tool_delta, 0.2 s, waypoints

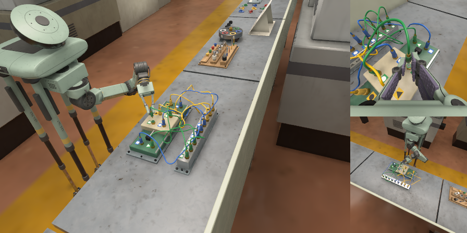R -197 745 977, 19 62 -76, -98 2 -22, 13. Base. Camera 893, -6 63 77, 100 9 0

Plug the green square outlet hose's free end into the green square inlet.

R487501512497500497487 B500500500
